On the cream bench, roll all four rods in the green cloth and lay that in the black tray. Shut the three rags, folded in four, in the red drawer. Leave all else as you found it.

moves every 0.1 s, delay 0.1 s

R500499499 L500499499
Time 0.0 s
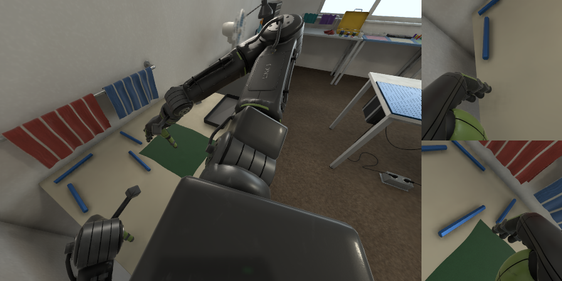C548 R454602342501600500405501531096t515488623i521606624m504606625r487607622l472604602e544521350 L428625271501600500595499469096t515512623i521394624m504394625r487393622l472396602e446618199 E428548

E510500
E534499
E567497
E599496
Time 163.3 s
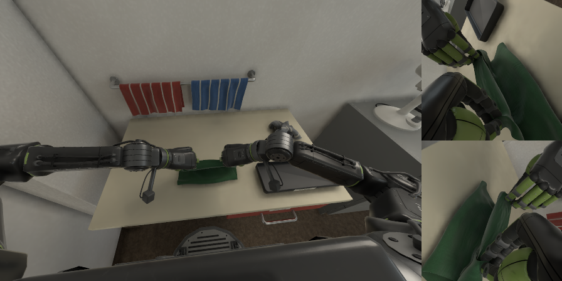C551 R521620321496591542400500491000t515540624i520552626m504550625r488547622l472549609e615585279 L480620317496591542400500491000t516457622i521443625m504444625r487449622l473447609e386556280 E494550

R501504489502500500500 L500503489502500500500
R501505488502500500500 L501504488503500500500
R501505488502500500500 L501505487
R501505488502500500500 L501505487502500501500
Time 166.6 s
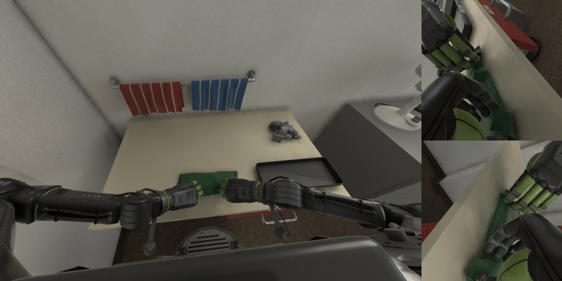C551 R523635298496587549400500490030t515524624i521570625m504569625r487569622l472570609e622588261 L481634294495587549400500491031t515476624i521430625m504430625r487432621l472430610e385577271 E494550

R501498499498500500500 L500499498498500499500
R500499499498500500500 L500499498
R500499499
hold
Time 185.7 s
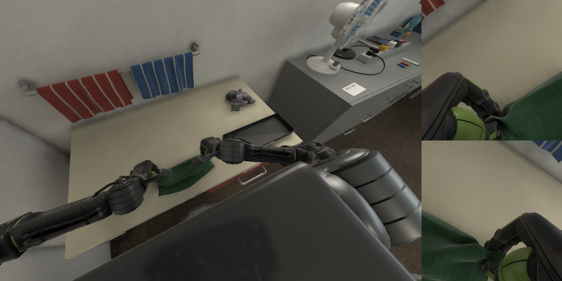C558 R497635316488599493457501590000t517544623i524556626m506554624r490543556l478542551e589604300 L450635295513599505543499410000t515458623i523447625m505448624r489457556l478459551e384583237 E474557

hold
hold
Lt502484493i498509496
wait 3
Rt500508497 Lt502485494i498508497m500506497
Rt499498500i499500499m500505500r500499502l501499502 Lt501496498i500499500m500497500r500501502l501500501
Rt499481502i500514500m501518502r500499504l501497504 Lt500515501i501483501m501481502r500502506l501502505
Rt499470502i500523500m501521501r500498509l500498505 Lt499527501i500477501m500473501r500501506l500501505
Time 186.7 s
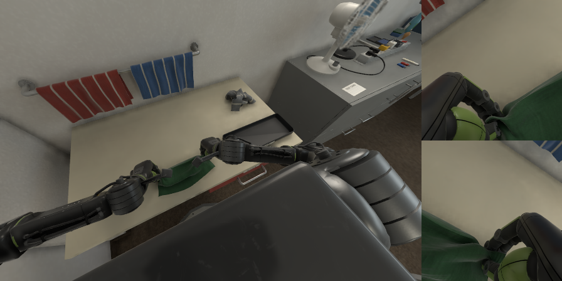C558 R497635316488599493457501590000t516544623i524556626m506554624r490543556l478542551e589604299 L450635295513599505543499410000t516459623i523447625m506448624r490457556l478458551e384583237 E474557

Rt499472501i500520500m500521501r500499505l500499504 Lt499529501i500475500r500501505l500501504
Ri500513499l500500502 Lt500518500m500486500
Rr500500502l500500502 Lr500500502l501500502
Rt500498500m500502500 Lt500501500r500500502
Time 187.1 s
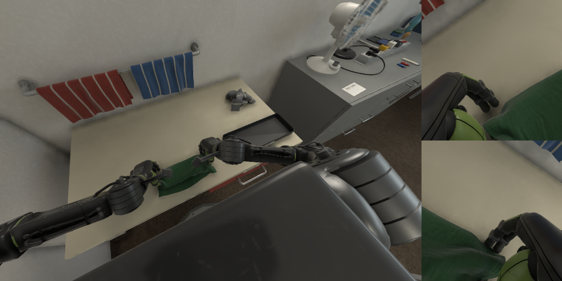C558 R497635316488599493457501590048t515515624i524578626m506578625r490541563l478540556e589604299 L450635295513599505543499410049t515485624i523422626m506422625r490459563l478460556e384583237 E474557

Rl500500502
Rr500500502 Lr500500502l500500501
Rr500499501
Rr500499501l501500501 Lr500501501
Lr500501501l501501501
hold
Rl500499501 L500499499
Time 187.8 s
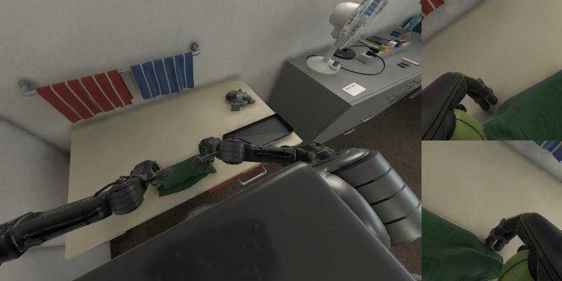C558 R497635316488599493457501590052t515513624i524580625m506580625r490540566l479540559e589604299 L450635295513599505543499410052t515487624i523419626m506420625r490460566l479461559e384583237 E474557

hold
R500499500
hold
L499499499
hold
R500498499
hold
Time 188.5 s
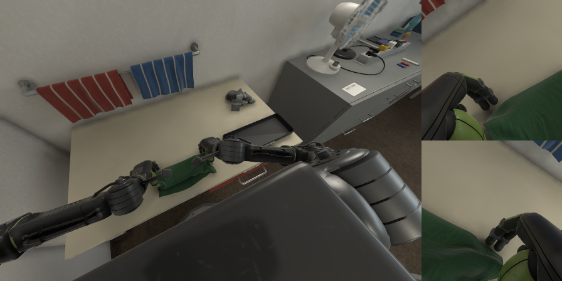C558 R497635316488599493457501590052t515513624i524580625m506580625r490540566l479539560e589604299 L450635295513599505543499410052t515487624i523419626m506420625r490460566l479461559e384583237 E474557

hold
hold
R501498500t500493500i500507500m500507500 L499494499
R502496500t500481500i500519500m500519500 L497488499
R502493501t500480500i500520500m500520500 L494483498501500501500e494488500
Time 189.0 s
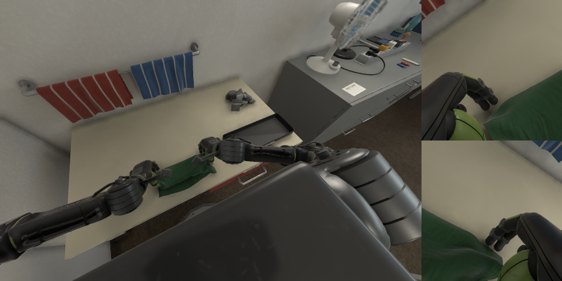C558 R497634316488599493457501590054t515512624i524581625m506581625r490540566l479539560e589603300 L450634294513599505543499410052t515487624i523419626m506420625r490460566l479461559e384583237 E474557

R502491501501500501500t500486500 L491480498501502501500
R502489501 L486480499500507502500
R501488501 L482482499500512502500
R499487502500499499500 L482486499499515502500
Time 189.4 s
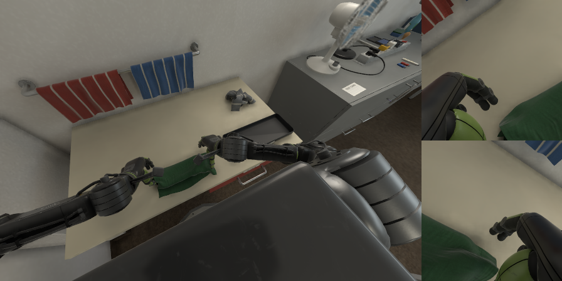C558 R498631317487599494457500590094t515492624i524601625m506601625r490540566l479539560e590602300 L445626294512599505539501408052t515487624i523419626m506420625r490460566l479461559e380576234 E474557

R496488502501498499500 L484490500499516502500
R494489503501497498500 L485492501499516503500
R493490504501496497500 L485493500499516503500
R492492503502496497500 L485494500500516502500
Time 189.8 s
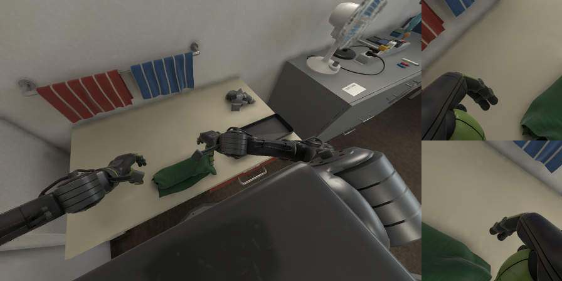C558 R497626319489599495455500589094t515492624i524601625m506601625r490540566l479539560e586602304 L438622294509600501516500401052t515487624i523419626m507420625r490460566l479461559e374566225 E474557

R491494502502495497500 L484494500500516502500
R490495501502495497500 L483494500500516503500
R489496500502495497500 L483495500500516503500
R489497498502496497500 L482495499501516503500
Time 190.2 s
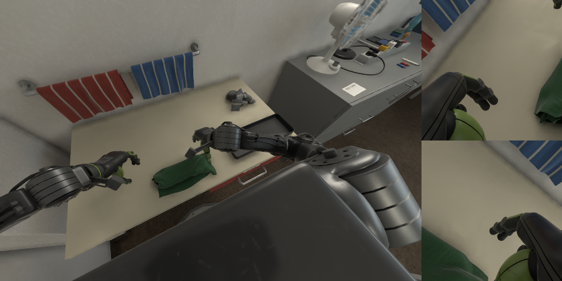C558 R493623320494600497448500586094t515492624i524601625m506601625r490540566l479539560e580603308 L431619294505600499492500400052t515487624i523419626m507420625r490460566l479461559e372560216 E474557

R489498496502496497500 L483495499501516502500
R490498495502497498500e485501507 L485496500501515502500
R492499496501498499500 L487498500501513502500
R494499497501498499500 L491498500501509502500
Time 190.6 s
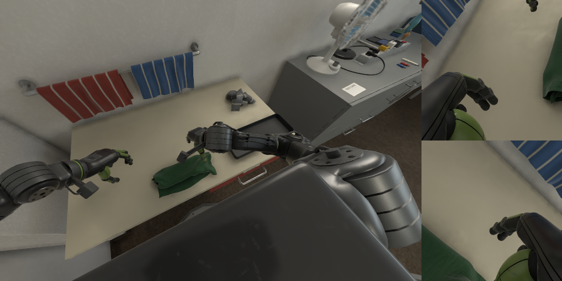C558 R488623319499600499443500582094t515492624i524601625m506601625r490540566l479539560e573604311 L423618295502600500468500405052t515487624i523419626m507420625r490460566l479461559e372555210 E474557

R496499497 L494498500500506502500e499494498
L498499500500504501500
R501499500500500500500
R501500500 L501499499
